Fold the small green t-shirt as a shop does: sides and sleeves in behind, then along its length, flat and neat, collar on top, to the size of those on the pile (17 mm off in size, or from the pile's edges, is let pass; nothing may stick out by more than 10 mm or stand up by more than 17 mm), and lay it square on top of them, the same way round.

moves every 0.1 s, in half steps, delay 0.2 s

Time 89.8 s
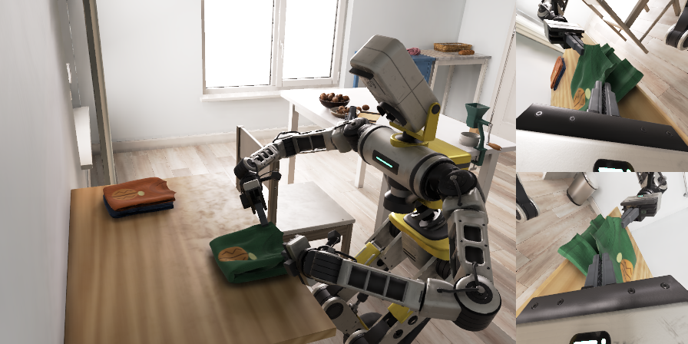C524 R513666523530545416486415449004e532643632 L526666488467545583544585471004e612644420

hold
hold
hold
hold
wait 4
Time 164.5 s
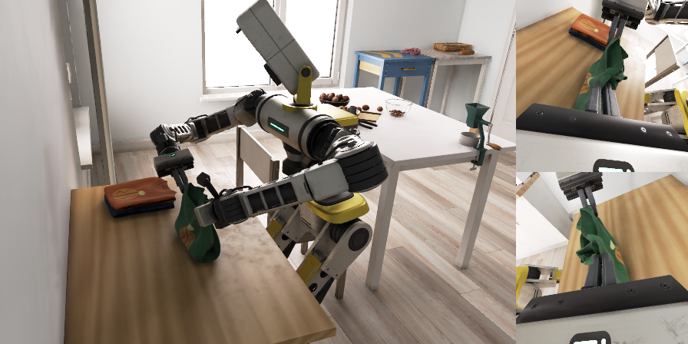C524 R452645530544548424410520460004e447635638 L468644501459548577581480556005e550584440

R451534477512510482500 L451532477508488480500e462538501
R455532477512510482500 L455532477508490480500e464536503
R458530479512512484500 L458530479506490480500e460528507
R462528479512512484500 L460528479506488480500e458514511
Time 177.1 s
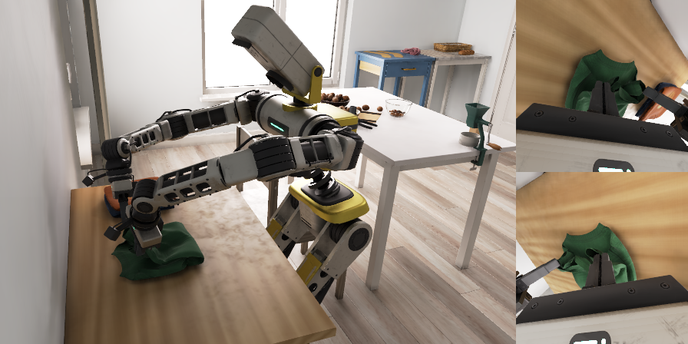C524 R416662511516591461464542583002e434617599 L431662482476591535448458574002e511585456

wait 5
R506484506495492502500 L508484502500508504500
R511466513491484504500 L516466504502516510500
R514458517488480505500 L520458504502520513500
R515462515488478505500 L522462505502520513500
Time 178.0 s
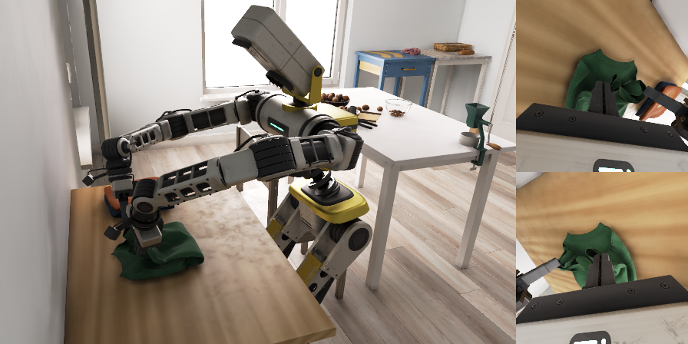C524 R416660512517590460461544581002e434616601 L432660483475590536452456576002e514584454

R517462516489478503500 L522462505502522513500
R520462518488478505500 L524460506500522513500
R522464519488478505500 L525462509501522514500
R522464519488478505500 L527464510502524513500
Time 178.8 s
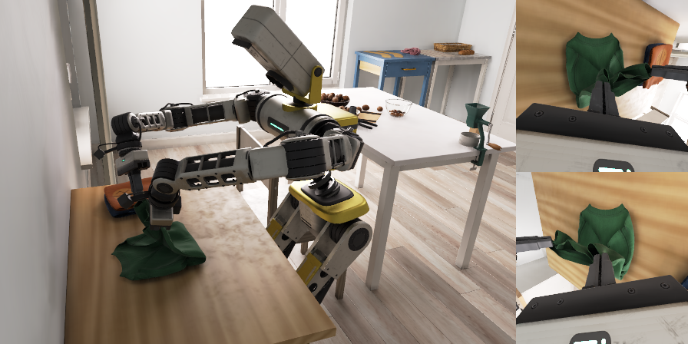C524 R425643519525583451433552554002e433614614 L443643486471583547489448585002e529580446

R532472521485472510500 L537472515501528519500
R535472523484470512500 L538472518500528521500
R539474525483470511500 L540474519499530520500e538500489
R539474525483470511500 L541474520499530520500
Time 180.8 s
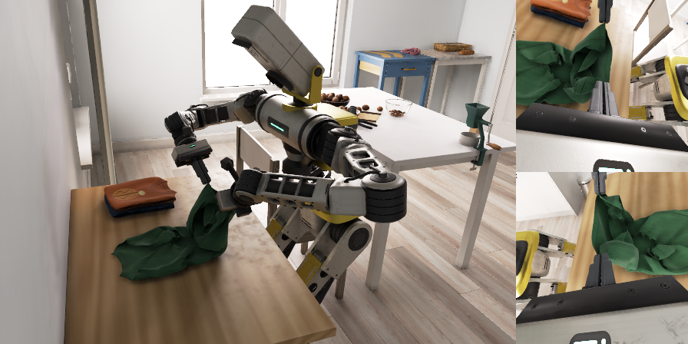C524 R470644546550564442422504437002e448625649 L490644510477564573594496533002e567597438

R537534520483476514500 L537534520497522523500
R534532521483478514500 L535534519498522521500
R533532520483478514500 L535534519499522520500
R533534518483478514500 L533534518499522520500
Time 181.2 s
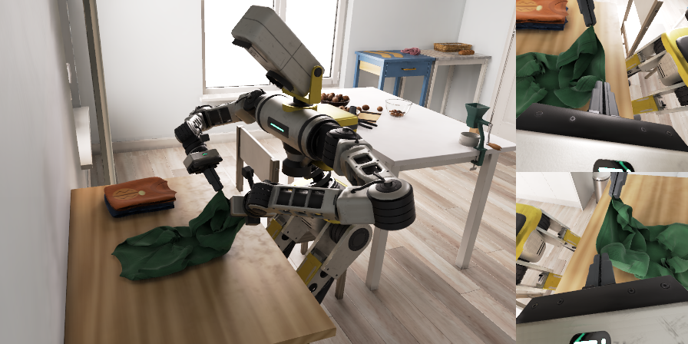C524 R479652551554562443436487425002e453627655 L499652515479562576598514515002e571601438

R533534518484480512500 L532534517496520520500
R531534519484480512500 L530532516496520520500
R529532518484480512500 L530532516497520519500
R528532515484480512500 L528534515499520518500
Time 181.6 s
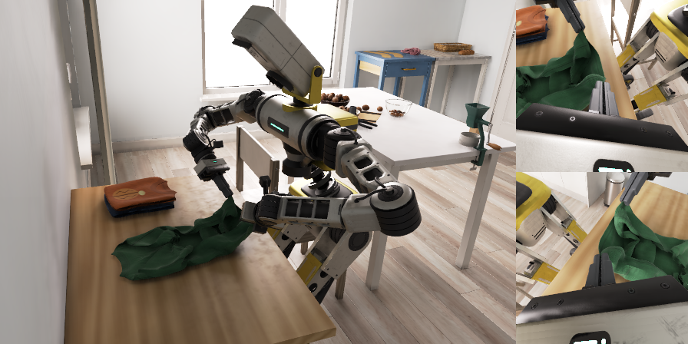C524 R486659555557560444450471418002e457628658 L506659519482560578596529499002e573604439

R526534514487482511500 L528532515499518518500
R525532513487482511500 L526532514497518519500
R522530514487482511500 L525532513496518516500
R520528513488484509500 L521528511497516514500
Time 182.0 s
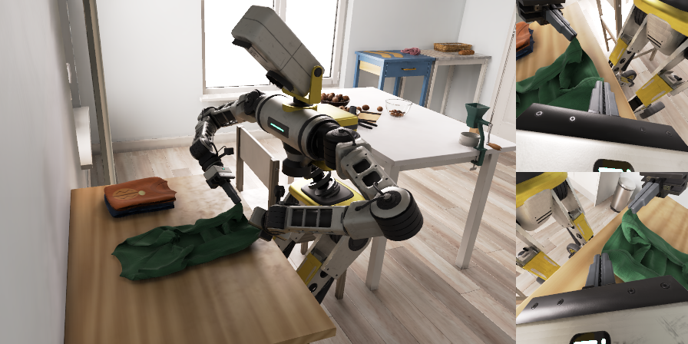C524 R492667558560559446466458416002e460630660 L512667522485559580589542486002e574606439

R514518508493492505500 L512516507499508511500
R505506503
hold
hold
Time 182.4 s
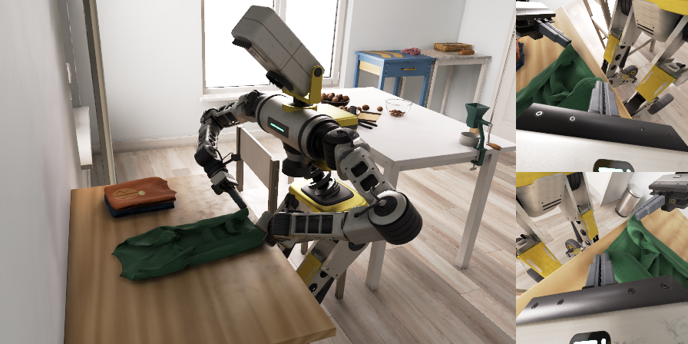C524 R496672561561559447475450417002e462630661 L516671524487559580583550477002e574608439

hold
E500503
E500517
E500536
E500546
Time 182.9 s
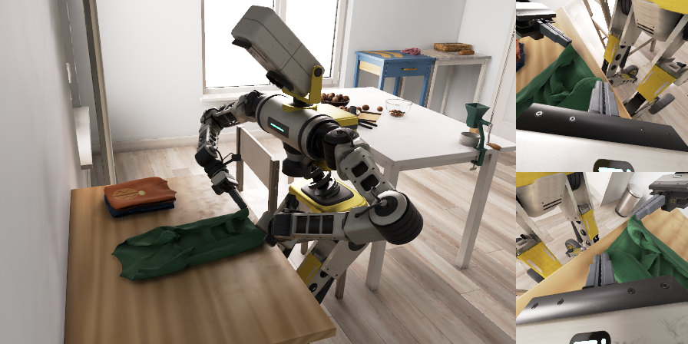C524 R496672561561559447475451417002e462630661 L516671524487559580584550477002e574608439

E500537
hold
hold
hold
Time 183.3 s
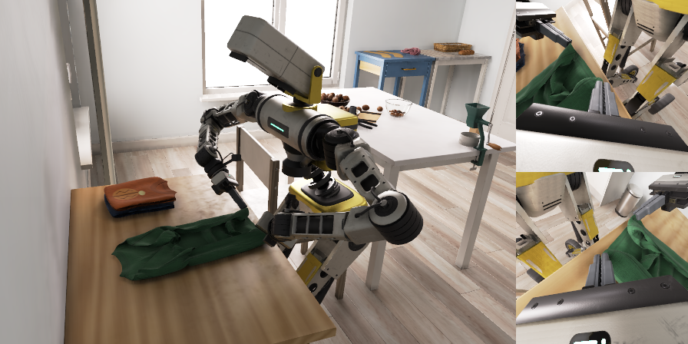C524 R496671561561559447475451417002e462630661 L516671524487559580584550477002e574608439

hold
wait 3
R496500498 L496500498 B499500500
R493500496 L493500496 B496500500
R488500493 L488500493 B493500500
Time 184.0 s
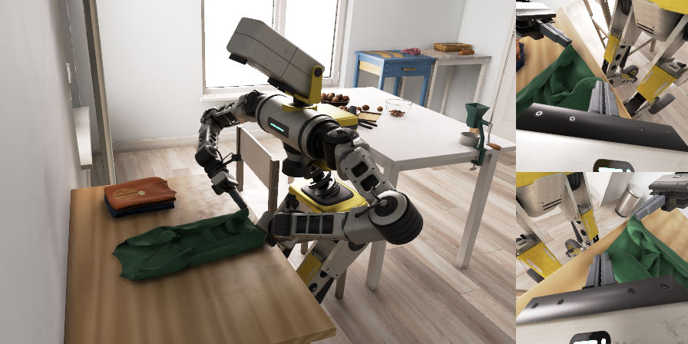C524 R496672561561559447475451417002e462630661 L516671524487559580584550477002e574608439

R484500491499500502500 L484500491 B491500500
R481500490 L481500490 B489500500
R477500488 L477500488e480494496 B487500500
R475500487 L477500488e476496498 B486500500
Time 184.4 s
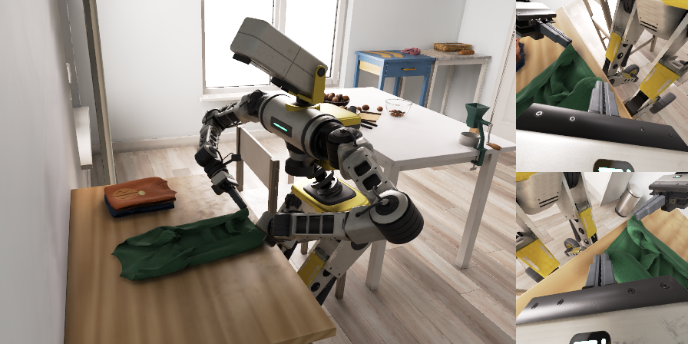C524 R496672561561559447476450417002e464631661 L516672524487559580584550477002e575608441

R475500487 L475500487 B486500500
R475500487 L477500488 B486500500
R477500488 L477500488 B487500500
R481500490 L479500489 B488500500
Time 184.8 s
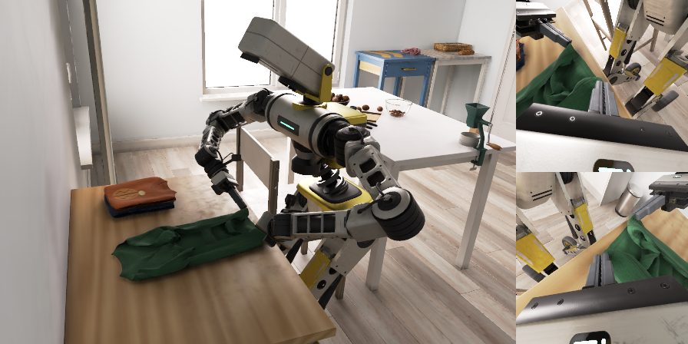C524 R496671560561559447476450417002e468633661 L516671524487559580584550477002e576607443

R482500491 L482500491 B490500500
R488500493 L488500493 B493500500
R493500496 L493500496 B496500500
L496502498
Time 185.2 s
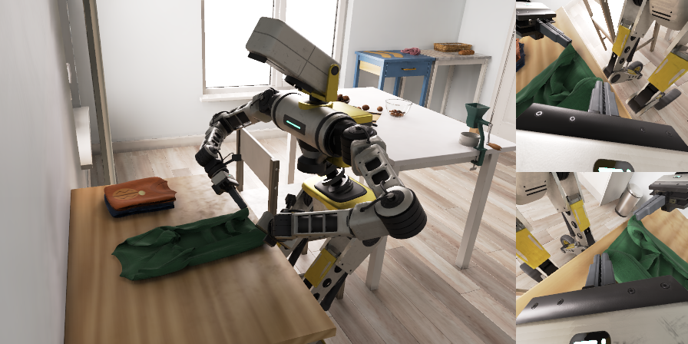C524 R496671561561559447476450417002e471634661 L516671524487559580584550477002e578608445

R498500499
hold
hold
hold
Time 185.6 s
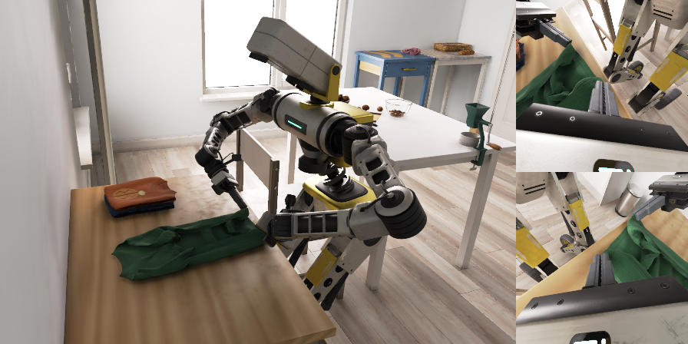C524 R496671561561559447476450417002e471635661 L516672524487559580584550477002e578608445

R499502502 L501502498
R497506505500500500514 L503506495500500500514
R497506505 L503506495
R497502505500500500509 L503502495500500500514
R495498509 L505496491
R493494512501500503500 L507492488499500502500
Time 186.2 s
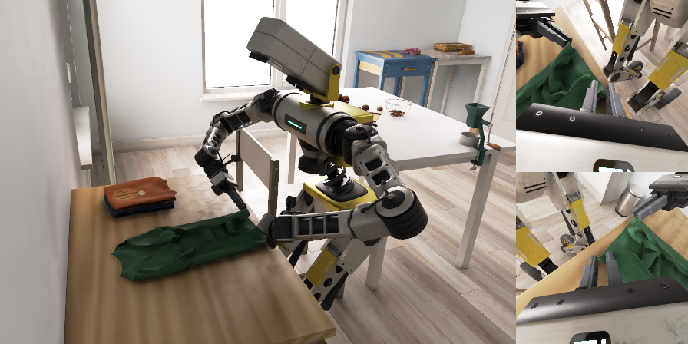C524 R495672561561559447476450417024e471634662 L516673523487559580584550477024e579608445

R488488514502498510500 L504486484491502504500
R484482512501496519504 L502484479482504508504
R482482513502494522500 L502482479479506509500
R482482513502494522500 L502482479479506509500
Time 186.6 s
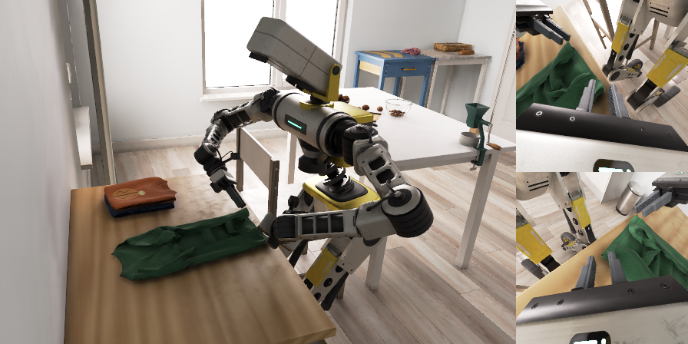C524 R493670564558562448479450416028e471630664 L517670520486562577582551474028e583606446

R482482513503494524500 L500482479479506509500
R483482511503494524504 L501482478481506510504
R483482511502494522500 L502482479481506510500
R484484512503496520500 L503484481481506510500
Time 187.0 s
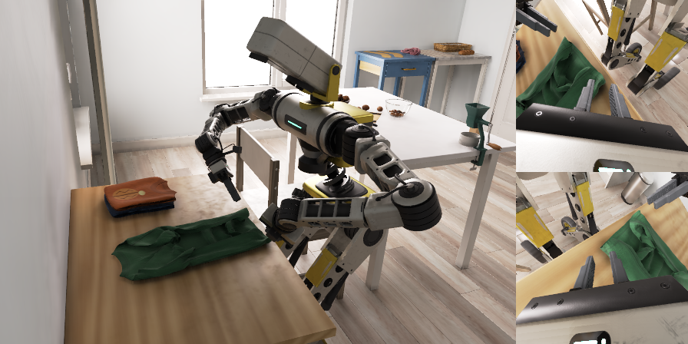C524 R489666567548573452492448415032e469626665 L518666515484573567577552462032e587603446

R490490506501498514500 L501490489487504507500
L498496495
R500500500
hold
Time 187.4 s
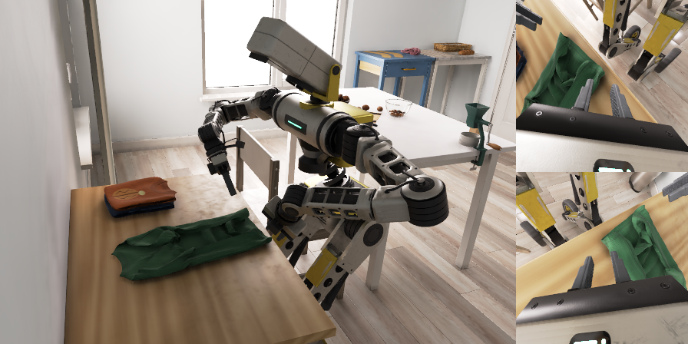C524 R486663569540579454501449414032e469624666 L518663512482579559572551454032e590601447

L501500503498500499500
L496500512494504499500
L490500519490508497503
L487502525484510496500
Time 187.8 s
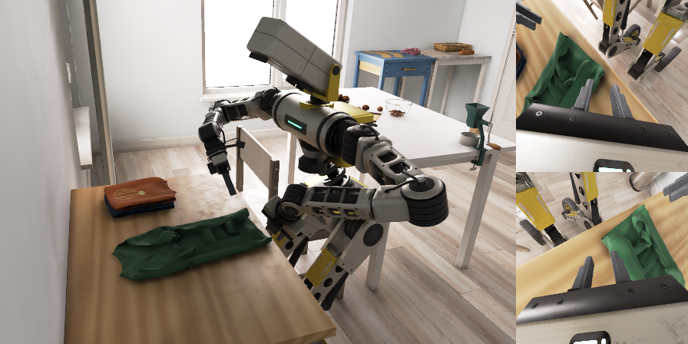C524 R486663569540579454501449414032e469624666 L518663512482580558572550453032e587601446

L485502528481512497500
L483500532480514496500e407484496
L483502532477514497500e401480503
L484504530475516496500e397478510
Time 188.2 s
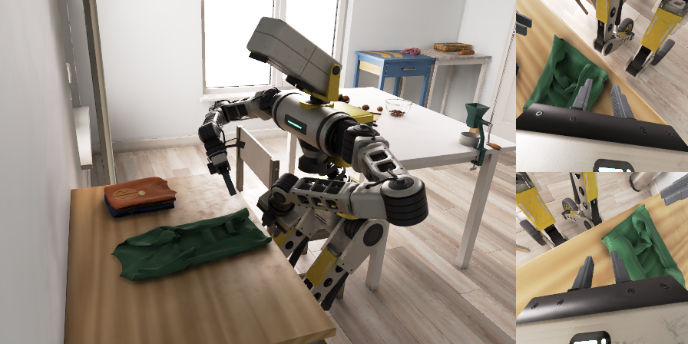C524 R486664569540579454501449414032e469623666 L515664518489586549569542441035e571599444

L484504530475518496503
L483502527475518496500
L487506525473516495500
L490506519473516495500
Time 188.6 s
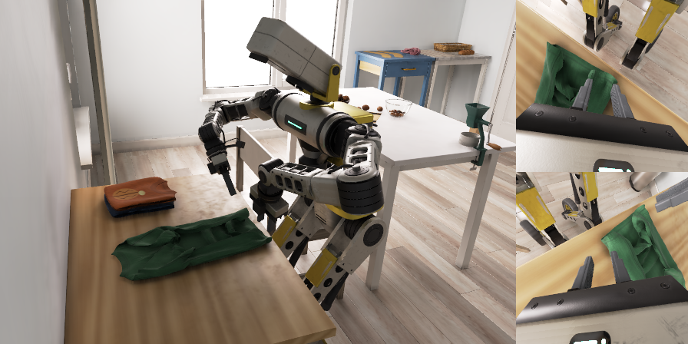C524 R486663569540579454501449414032e469624666 L511664525497595532562527426038e548595449

L491508516475518496500
L493508512480516496500
L495512509484510496503
L497518505490506497500
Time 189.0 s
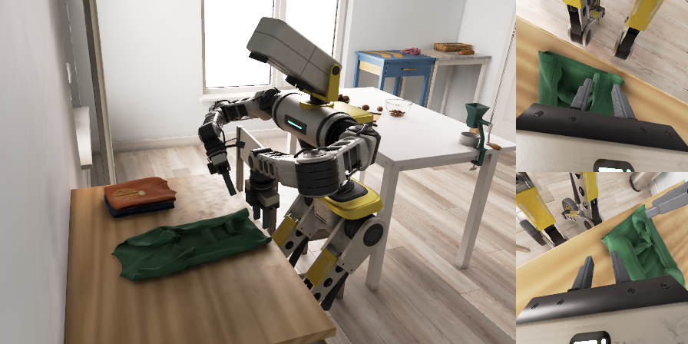C524 R486664569540579454501449414032e469624666 L509666529504599513552509415038e530591458

L497526505
L498530504
L498530504
L499528502
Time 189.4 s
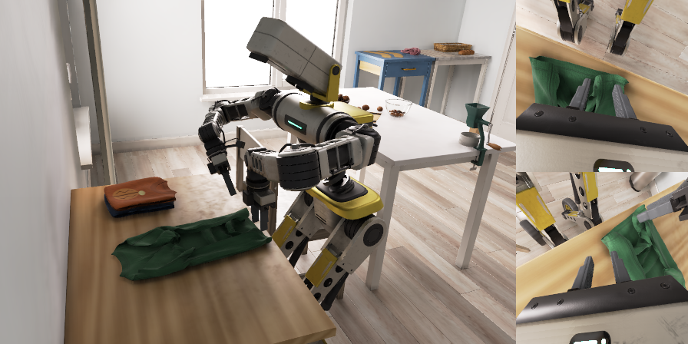C524 R486664569540579454501449414032e469624666 L508671530506600507549503413041e525594461

L500524500502500501491
L501514498
L502504496500500500492
hold
